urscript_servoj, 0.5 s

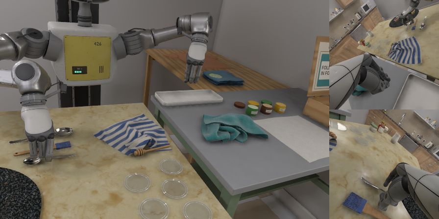R joints 65 67 -61 119 53 -75 70, 665 -250 777, -1 0 -100, 100 0 -1, 10, tips 17 32 122, 18 70 123, 7 47 80, -11 44 71. L joints 96 94 -73 127 104 -63 22, 540 299 932, -8 5 -100, -82 57 10, 0, tips 17 -43 133, 26 -54 135, 6 -55 135, -11 -55 131. Torso joints 465. Base. Camera 1307 -284 1245, -76 48 -44, 48 87 13
servoj([1.1260, 1.1746, -1.0675, 2.0842, 0.9285, -1.3091, 1.2154]) # right
rq_move(230) # right
set_thumb([0.017, 0.032, 0.122]) # right
set_index([0.018, 0.070, 0.123]) # right
set_middle([0.007, 0.047, 0.080]) # right
set_ring([-0.011, 0.044, 0.071]) # right
servoj([1.6678, 1.6389, -1.2748, 2.2152, 1.8142, -1.1069, 0.3832]) # left
rq_move(255) # left
set_thumb([0.017, -0.043, 0.133]) # left
set_index([0.026, -0.054, 0.135]) # left
set_middle([0.006, -0.055, 0.135]) # left
set_ring([-0.011, -0.055, 0.131]) # left
set_torso([0.465])
set_base([0.000, 0.000, 0.0000])

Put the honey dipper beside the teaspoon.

servoj([1.2521, 1.0863, -1.0410, 2.0513, 1.0097, -1.4240, 1.2259]) # right
rq_move(229) # right
set_index([0.017, 0.070, 0.123]) # right
servoj([1.6677, 1.6382, -1.2750, 2.2143, 1.8142, -1.1070, 0.3829]) # left
set_thumb([0.018, -0.046, 0.132]) # left
set_index([0.026, -0.056, 0.135]) # left
